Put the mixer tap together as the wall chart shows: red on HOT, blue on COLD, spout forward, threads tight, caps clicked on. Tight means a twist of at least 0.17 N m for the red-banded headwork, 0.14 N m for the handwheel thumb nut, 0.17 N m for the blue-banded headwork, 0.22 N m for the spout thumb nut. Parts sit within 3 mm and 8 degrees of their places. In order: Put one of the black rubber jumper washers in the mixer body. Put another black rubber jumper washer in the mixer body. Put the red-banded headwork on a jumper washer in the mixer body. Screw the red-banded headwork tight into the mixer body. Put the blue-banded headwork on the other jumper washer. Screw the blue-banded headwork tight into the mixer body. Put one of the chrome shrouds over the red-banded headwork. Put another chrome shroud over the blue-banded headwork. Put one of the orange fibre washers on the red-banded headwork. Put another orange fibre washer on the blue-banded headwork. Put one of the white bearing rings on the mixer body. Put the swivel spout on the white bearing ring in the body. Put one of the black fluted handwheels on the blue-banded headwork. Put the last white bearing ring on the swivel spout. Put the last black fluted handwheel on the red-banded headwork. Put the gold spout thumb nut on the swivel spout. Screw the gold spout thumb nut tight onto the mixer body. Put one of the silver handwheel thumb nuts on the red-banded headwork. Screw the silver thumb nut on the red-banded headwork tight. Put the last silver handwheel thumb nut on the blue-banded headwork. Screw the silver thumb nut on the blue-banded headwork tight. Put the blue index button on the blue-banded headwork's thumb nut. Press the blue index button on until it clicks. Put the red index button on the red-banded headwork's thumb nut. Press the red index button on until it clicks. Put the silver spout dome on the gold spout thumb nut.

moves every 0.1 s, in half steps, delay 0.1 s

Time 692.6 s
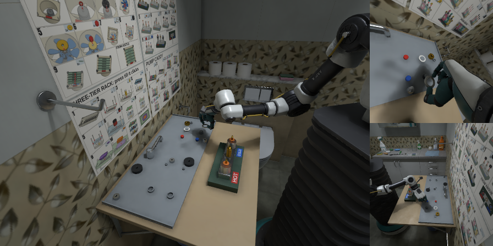C533 R527637448500600501442499582018t517524606i517569608m506545564r490541558l479541552e620597432

R541456389498428499500
R542458387497426500500
R542462387498426499500
R542468387498426499500
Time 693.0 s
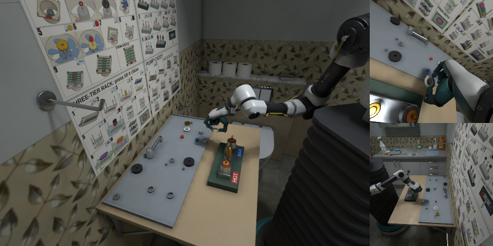C533 R536628425500600501409500541018t517524606i517569608m506545564r490541558l479541552e634599429

R539474388498426499500
R533486403497436500500
R526500420497450500500
R516516447498468499500
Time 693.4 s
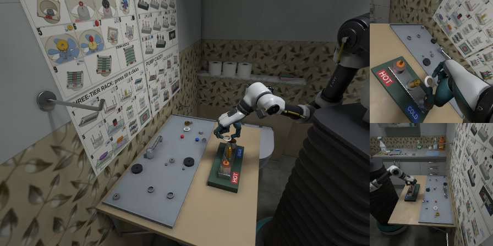C533 R544624404500600500400500493018t517524606i517569608m506545564r490541558l479541552e642603417

R506526475500484500500
R500526493
R500520497
R500512497
